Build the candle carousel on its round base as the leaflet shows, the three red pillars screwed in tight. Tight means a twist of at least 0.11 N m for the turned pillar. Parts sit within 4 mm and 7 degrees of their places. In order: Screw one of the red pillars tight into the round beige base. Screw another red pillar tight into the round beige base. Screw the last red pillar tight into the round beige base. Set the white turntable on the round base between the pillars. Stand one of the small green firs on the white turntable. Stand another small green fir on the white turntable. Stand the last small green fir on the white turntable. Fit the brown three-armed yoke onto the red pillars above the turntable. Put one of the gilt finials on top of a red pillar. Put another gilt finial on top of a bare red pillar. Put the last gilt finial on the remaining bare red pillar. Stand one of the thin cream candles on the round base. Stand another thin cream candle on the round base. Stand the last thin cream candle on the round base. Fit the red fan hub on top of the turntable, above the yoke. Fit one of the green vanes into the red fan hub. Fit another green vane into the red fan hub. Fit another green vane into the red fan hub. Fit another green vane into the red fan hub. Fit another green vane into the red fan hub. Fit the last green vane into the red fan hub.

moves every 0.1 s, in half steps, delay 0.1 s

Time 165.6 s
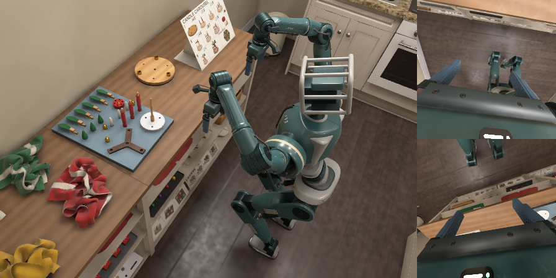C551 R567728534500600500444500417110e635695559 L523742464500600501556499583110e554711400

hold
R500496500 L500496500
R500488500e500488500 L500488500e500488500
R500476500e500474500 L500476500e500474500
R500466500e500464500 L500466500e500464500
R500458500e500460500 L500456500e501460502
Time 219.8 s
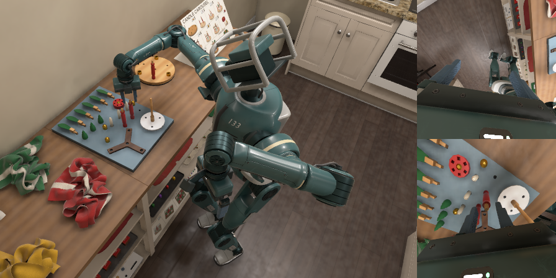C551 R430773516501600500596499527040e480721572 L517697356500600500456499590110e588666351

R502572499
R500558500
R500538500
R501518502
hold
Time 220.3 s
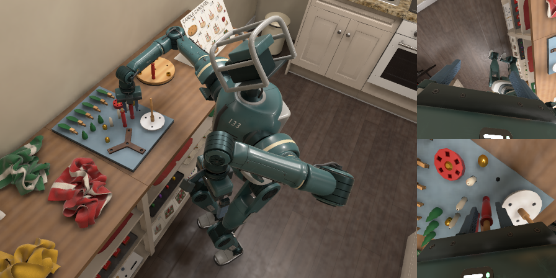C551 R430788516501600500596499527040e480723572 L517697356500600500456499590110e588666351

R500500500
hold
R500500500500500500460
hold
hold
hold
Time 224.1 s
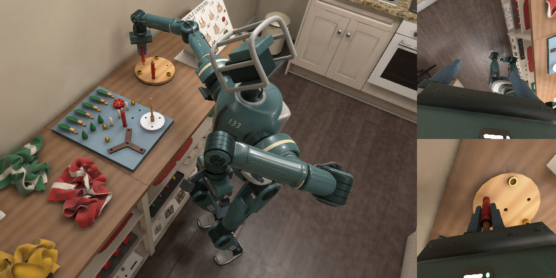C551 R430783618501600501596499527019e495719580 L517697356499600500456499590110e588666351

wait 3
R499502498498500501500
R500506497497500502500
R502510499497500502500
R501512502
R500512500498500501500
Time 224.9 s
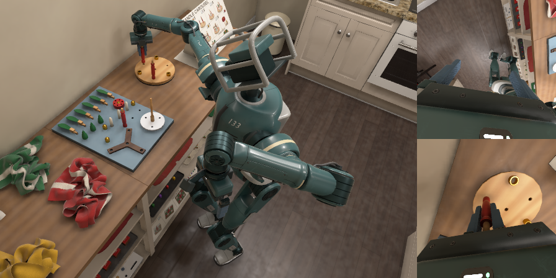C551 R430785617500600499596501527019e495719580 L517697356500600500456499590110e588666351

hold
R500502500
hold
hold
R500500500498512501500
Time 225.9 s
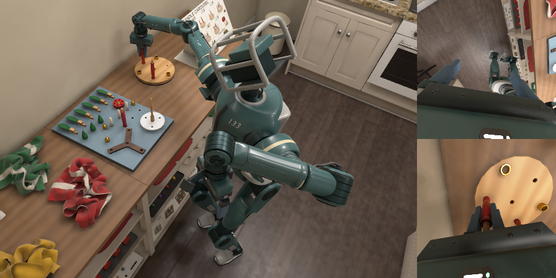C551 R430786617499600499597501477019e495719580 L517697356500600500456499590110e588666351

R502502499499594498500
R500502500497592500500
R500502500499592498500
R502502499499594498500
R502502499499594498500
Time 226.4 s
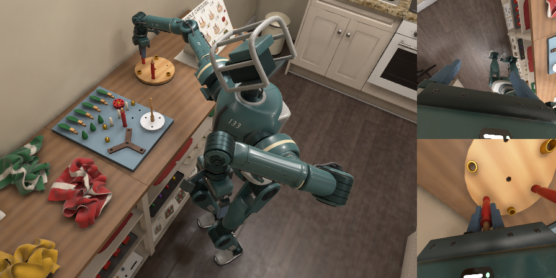C551 R430787617499600499543500410019e495718580 L517697356500600500456499590110e588666351

R502504499499592498500
R502504499499564498500
R502504499497526500500
hold
hold
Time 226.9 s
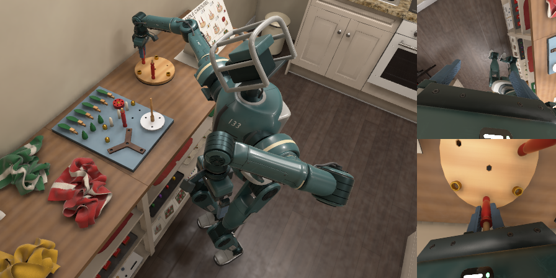C551 R430787617498600500479499402019e495717580 L517697356500600500456499590110e588666351

R500500500500500500500
hold
hold
hold
R500502500499460498510
R502502499500420500500
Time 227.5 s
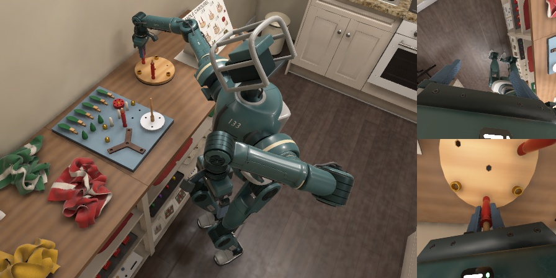C551 R430787617499600500479499402019e495717580 L517697356500600500456499590110e588666351

R502502499500408500500
R500500500502408499500
R499500498502408499500
R500502500500408500500
R501500502501408502500
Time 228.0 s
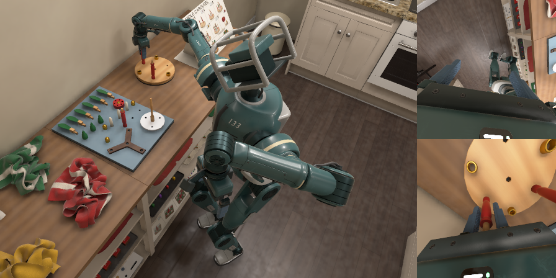C551 R430787617500600500558500418029e495717580 L517697356500600500456499590110e588666351

R500500500501406502500
R500500500500406500500
R498500501502408499500
R500500500503408500500e505504504
R500500500501414502500
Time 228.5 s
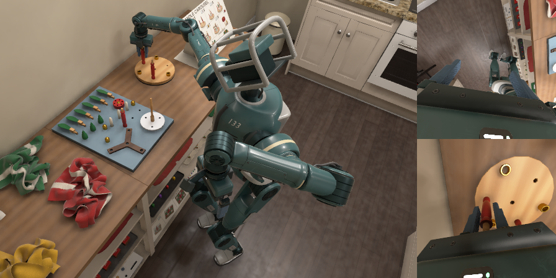C551 R430787617499600500600501493029e495717580 L517697356500600500456499590110e588666351

R500500500500448500500
R500500500500482500500
hold
hold
R500500500500540500471
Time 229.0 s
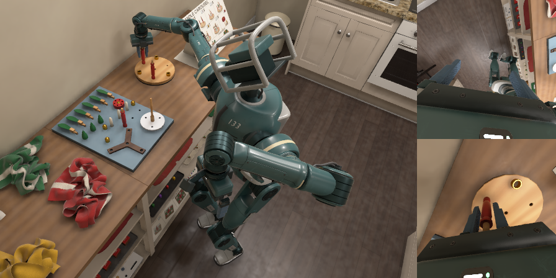C551 R430787617498600500594502534029e496717580 L517697356500600500456499590110e588666351

R500502500499580498500
R499502498498592501500
R499500498498592501500
R500500500498592501500
R500500500500592503500
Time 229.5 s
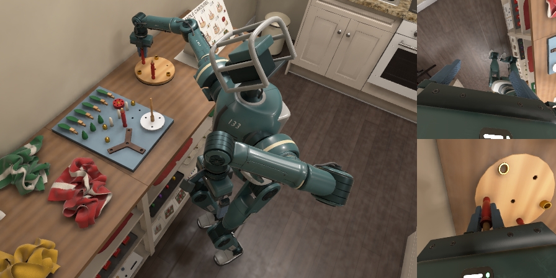C551 R430787617499600500595501470019e495717580 L517697356500600500456499590110e588666351

R500500500500592503500e504504502 Le500498500
R500500500498592504500
R500500500498592504500
R500500500500594503500
R498500501500594503500
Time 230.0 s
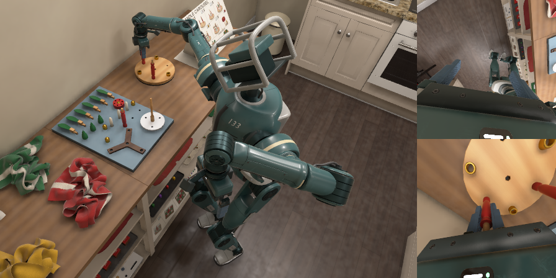C551 R430787617499600500538500407019e495717580 L517697356500600500456499590110e588666351

R498500501500586503500
R498500501500552503500
R500500500500518503500
hold
hold
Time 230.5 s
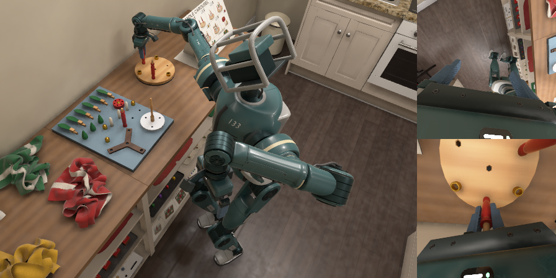C551 R430787617499600500479500402019e495717580 L517697356500600500456499590110e588666351

R498500501501460502510
R498500501501420502500
R500500500500408503500
R500500500498408501500
R500500500500408500500e501506502
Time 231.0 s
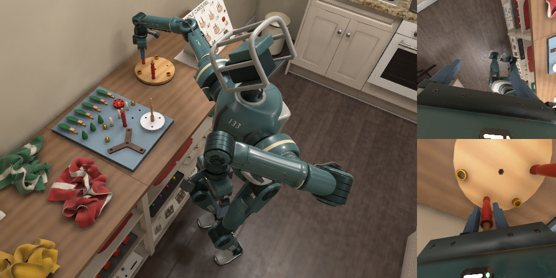C551 R430787617498600499526500403029e495717580 L517697356500600500456499590110e588666351

R499500498501406502500
R499500498501406502500
R501500502502408499500
R500500500502408499500
R500502500500408500500
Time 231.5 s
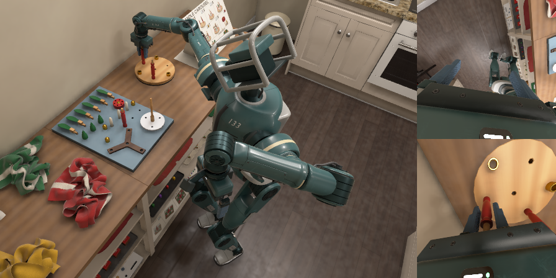C551 R430787617498600499591501459029e495717580 L517697356500600500456499590110e588666351

R501500502500408500500
R500500500500414500500
R500500500500446500500
hold
hold
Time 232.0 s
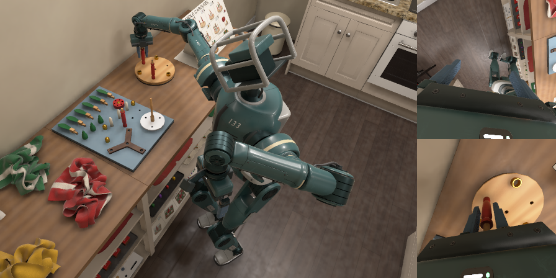C551 R430787617499600498594501534029e494718580 L517697356500600500456499590110e588666351

hold
R500500500500540500471
R500500500502580499500e504502502
R500500500502592499500
R500500500500592500500
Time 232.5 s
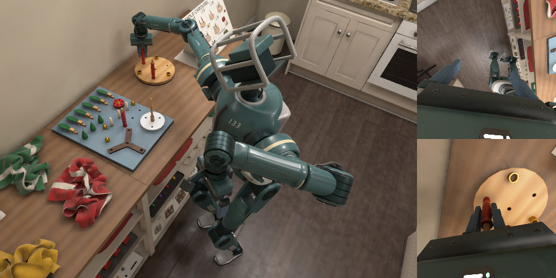C551 R431787617499600499600501505020e494718580 L517697356500600500456499590110e588666351

R500500500499594498500
R500500500499594498500
R500500500499594498500
R500500500499594498500
R500500500499594498500
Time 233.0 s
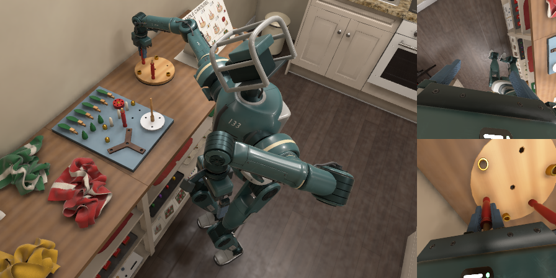C551 R431787617499600499567500425019e494717580 L517697356500600500456499590110e588666351

R500500500499594498500e500506500
R500500500499592498500
R500500500498586497500
R502500499498554497500
hold
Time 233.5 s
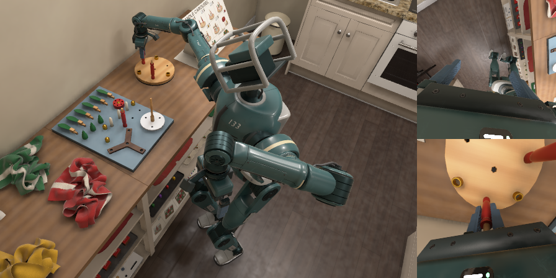C551 R430787617499600499486499401019e494718580 L517697356499600500456499590110e588666352

hold
R502500499499500498500
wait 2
R502500499499462498510
R502500499499422498500
R500500500499408498500
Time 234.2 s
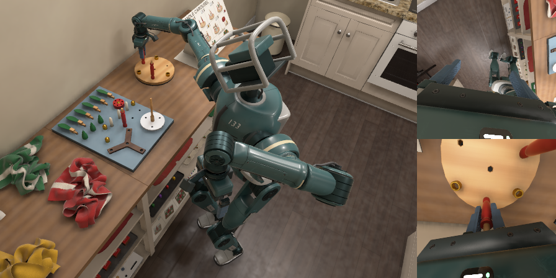C551 R430787617499600499489499401025e494717580 L517697356500600500456499590110e588666351

R500500500500408500500
R500500500500408500500
R500500500500406500500
R500500500500406500500
R500500500501408502500
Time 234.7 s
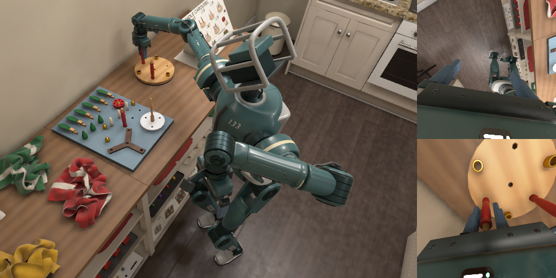C551 R431787617500600499570499429029e494717580 L517697356500600500456499590110e588666351

R500500500501408502500e507506502 Le500498500
R500500500500408500500
R497500500500408500500
R500500500500414500500
R500500500500446500500
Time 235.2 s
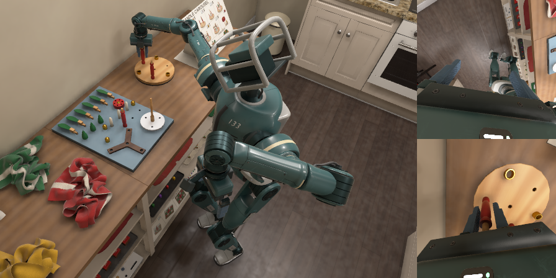C551 R430787617500600500600500509029e495718580 L517697356500600500456499590110e588666351

hold
hold
R500500500500500500500
hold
R500500500500506500471
R500500500501540502500
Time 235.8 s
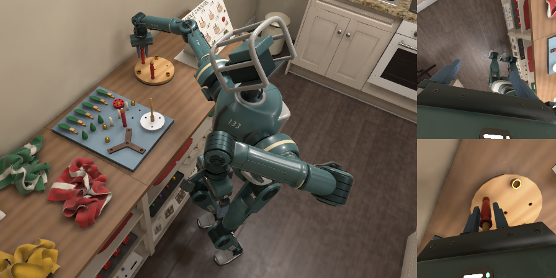C551 R430787617500600500594500533029e495718580 L517697356500600500456499590110e588666351

R500500500501574502500
R503500500500588500500
R500500500500592500500
R500500500500592500500
R503500500500592500500
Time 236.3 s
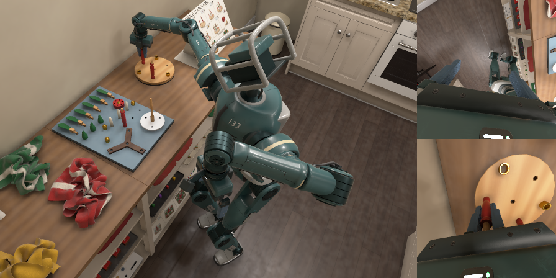C551 R430787617500600500595501470019e495717580 L517697356500600500456499590110e588666351

R503500500500592500500
R502500499500592500500
R502500499500592500500e501504502
R502500499500592500500
R500500500500592500500
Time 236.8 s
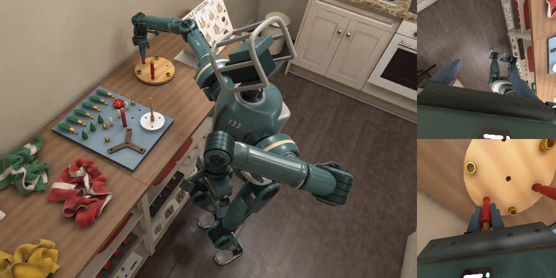C551 R430787617500600500537500407019e494717580 L517697356500600500456499590110e588666351

R500500500500586500500
R500500500500552500500
R502500499500518500500
hold
hold
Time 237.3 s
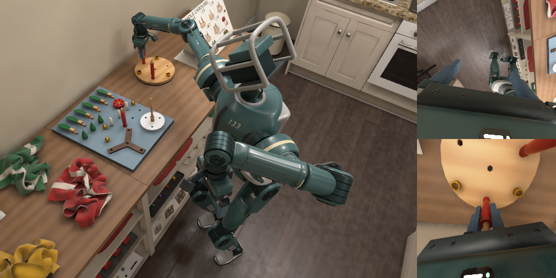C551 R431787618500600500479500402019e494717580 L517697356500600500456499590110e588666352

R499500498500460500510
R499500498500420500500
R500500500500408500500
R501500502500408500500
R500500500498408501500
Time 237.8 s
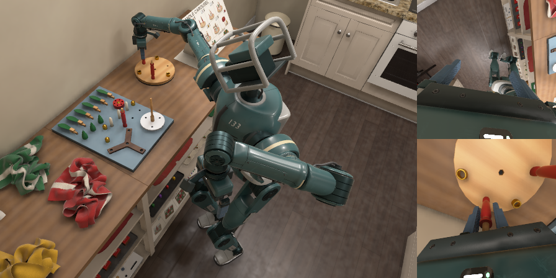C551 R431788617500600500526500403029e494717580 L517697356500600500456499590110e588666352

R500500500498408501500e504506502 Le500498500
R500500500500408500500
R499500498500408500500
R500500500500408500500
R500500500500408500500
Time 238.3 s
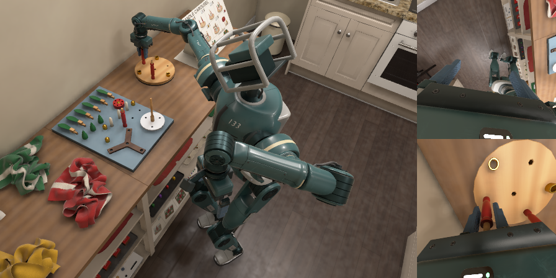C551 R431787617500600499591500459029e494718580 L517697356500600500456499590110e588666352

R500500500500408500500
R500500500500414500500
R500500500500446500500
hold
R500500500500498500500
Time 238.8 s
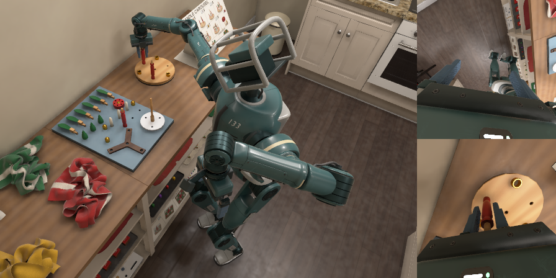C551 R431787617500600500594500533029e494718580 L517697356500600500456499590110e588666352

hold
R500500500500506500471
R500500500500540500500
R500500500500576500500
R498500501500590500500
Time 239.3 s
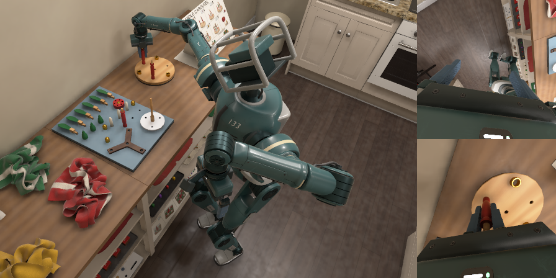C551 R431787617500600500598500522019e494718580 L517697356500600500456499590110e588666352

R500500500500592500500
R500500500500592500500e502504503
R500500500500592500500
R500500500500592500500
R500500500500592500500
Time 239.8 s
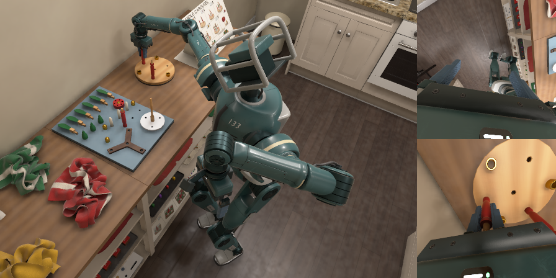C551 R431788617500600499579500439019e494718580 L517697356500600500456499590110e588666352

R500500500500594500500
R500500500500594500500
R500500500502592499500
R500500500502586499500
R500500500500554500500
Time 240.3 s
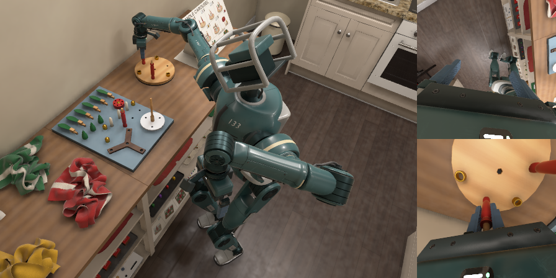C551 R430788617499600500502500400019e494717580 L517697356500600500456499590110e588666352

hold
hold
hold
R500500500500460500510
R500500500500422500500
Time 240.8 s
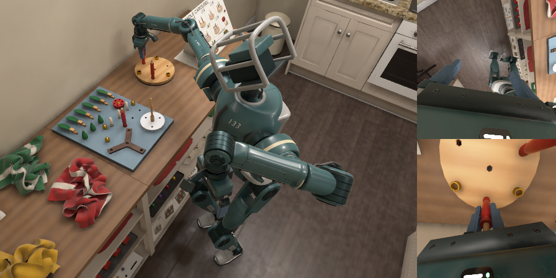C551 R430788617499600500479499402019e494717580 L517697356500600500456499590110e588666351

R500500500502408499500
R500500500502408499500
R500500500500408500500
R500500500500408500500
R500500500500408500500
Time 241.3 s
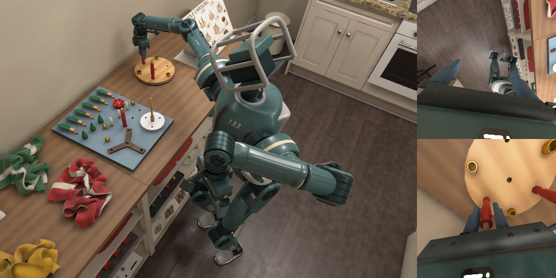C551 R430788617500600500557500418029e494717580 L517697356500600500456499590110e588666351

R500500500500408500500
R500500500500408500500
R500500500500408500500
R500500500500408500500
R500500500500414500500e504506502
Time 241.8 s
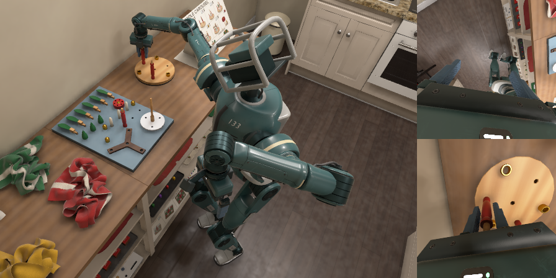C551 R430788617499600500600501493029e494717580 L517697356500600500456499590110e588666352

R500500500500446500500
hold
hold
hold
R500500500500540500471
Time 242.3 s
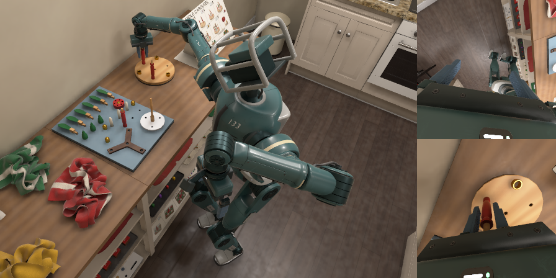C551 R430788617499600500594501533029e495717580 L517697356500600500456499590110e588666352

R500500500500578500500
R500500500498592501500
R500500500500592503500
R500500500500592500500
R500500500500592500500
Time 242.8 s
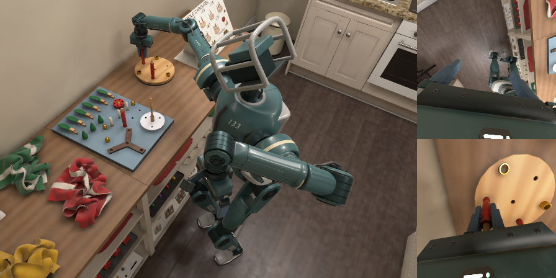C551 R431788617499600500595501470019e495717580 L517697356500600500456499590110e588666352

R500500500501592502500
R500500500500592500500
R500500500501592502500
R500500500501594502500e504504505
R500500500500594500500
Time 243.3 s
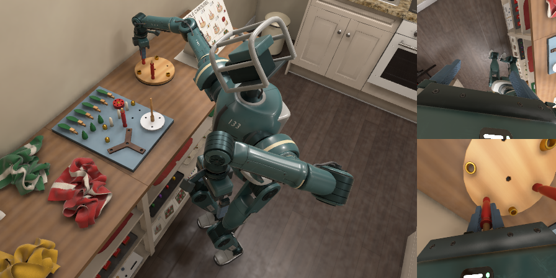C551 R431788617499600500537500407019e494716580 L517697356500600500456499590110e588666352

R498500501501586502500
R500500500501552502500
R498500501501518502500
hold
hold
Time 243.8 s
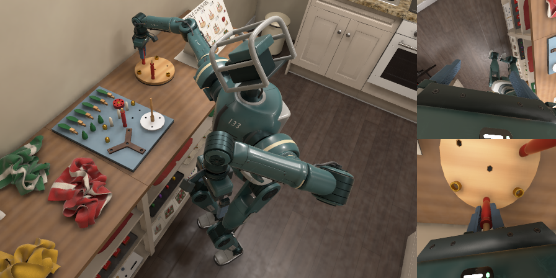C551 R431788617500600500479500402019e494717580 L517697356500600500456499590110e588666351

R498500501501460502510
R498500501501420502500
R500500500500408500500
R500500500500408500500
R500500500500408500500
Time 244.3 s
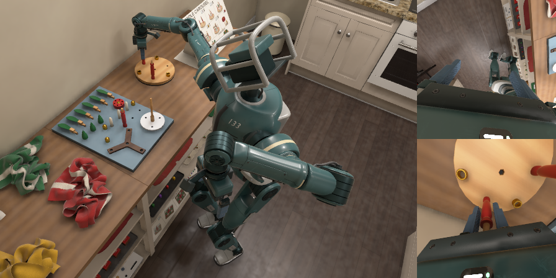C551 R431788617499600500526500403029e494717580 L517697356500600500456499590110e588666351

R500500500500408500500
R500500500500408500500
R499500498500406500500
R500500500500406500500
R500500500500408500500e504506502
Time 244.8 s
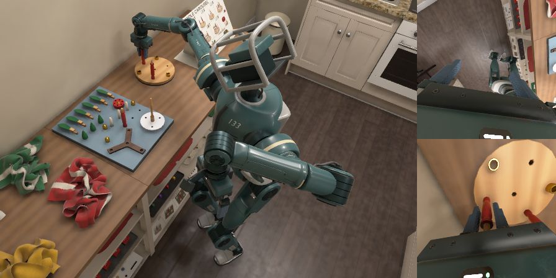C551 R431788617499600500591500459029e494717580 L517697356500600500456499590110e588666351

R500500500500408500500
R500500500500414500500
R500502500500448500500
R500500500500482500500
hold
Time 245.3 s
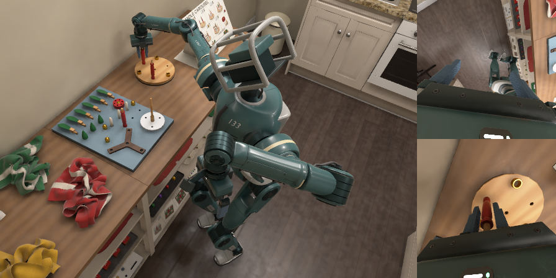C551 R430788617499600499594501533029e494717580 L517697356500600500456499590110e588666351

hold
R500500500500540500471
R500500500500580500500
R500500500500592500500
R500500500500592500500
